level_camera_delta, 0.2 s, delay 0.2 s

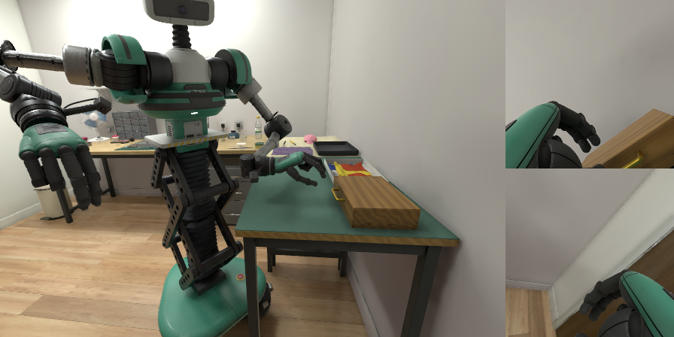R -275 146 332, 18 97 -17, 71 -25 -66, 21, tips 14 29 124, 24 65 125, 7 65 126, -10 40 66, -21 39 60. L 190 248 654, 79 60 -10, -60 80 9, 21, tips 15 -29 125, 24 -64 126, 7 -65 126, -10 -40 66, -22 -39 59. Base. Camera 347, -1 30 95, 100 4 0

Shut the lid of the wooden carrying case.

R500500500500500500501t500500500i500500500m500501499r500500500l501500500 L477465503500500499500t500501500i500500500m500500500r500500500l500500500 B500500500
